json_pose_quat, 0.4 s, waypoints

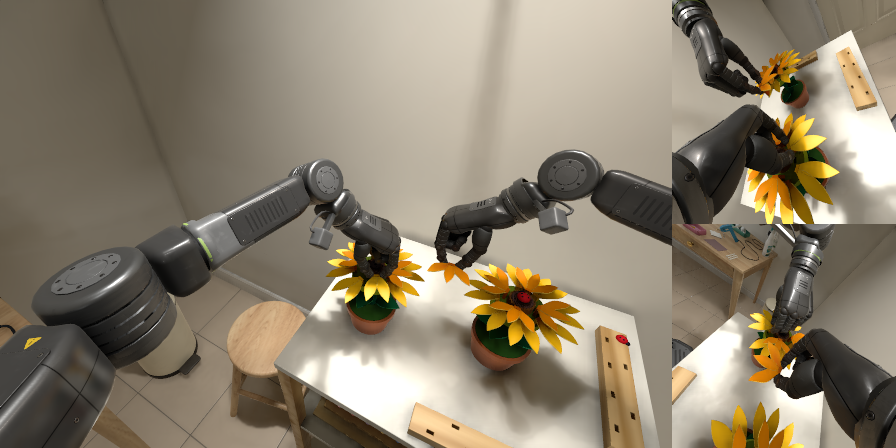R 396 -336 1051, -7 11 -99, 68 73 4, 2, tips 15 34 124, 16 58 125, 6 44 72, -10 41 64, -21 39 58. L 447 -216 1006, 1 -5 -100, 35 94 -4, 2, tips 15 -34 124, 16 -59 125, 7 -44 72, -10 -41 64, -21 -39 57. Base. Head -16 39. Camera 77 -28 1464, 74 -21 -64, -28 -96 0
{"right": {"position": [0.396, -0.336, 1.051], "rotation": [0.053, -0.362, -0.930, -0.040], "gripper": 0.002, "thumb": [0.015, 0.034, 0.124], "index": [0.016, 0.058, 0.125], "middle": [0.006, 0.044, 0.072], "ring": [-0.010, 0.041, 0.064], "little": [-0.021, 0.039, 0.058]}, "left": {"position": [0.447, -0.216, 1.006], "rotation": [0.008, 0.177, 0.984, -0.024], "gripper": 0.002, "thumb": [0.015, -0.034, 0.124], "index": [0.016, -0.059, 0.125], "middle": [0.007, -0.044, 0.072], "ring": [-0.010, -0.041, 0.064], "little": [-0.021, -0.039, 0.057]}, "base": [0.000, 0.000, 0.000], "head": [-0.281, 0.682]}

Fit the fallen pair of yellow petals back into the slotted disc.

{"right": {"gripper": 0.000, "thumb": [0.015, 0.036, 0.124], "index": [0.016, 0.057, 0.125], "middle": [0.006, 0.044, 0.073], "ring": [-0.010, 0.041, 0.063]}, "left": {"position": [0.447, -0.215, 1.000], "rotation": [0.005, 0.180, 0.983, -0.027], "gripper": 0.001, "thumb": [0.016, -0.036, 0.123], "index": [0.015, -0.058, 0.125]}}
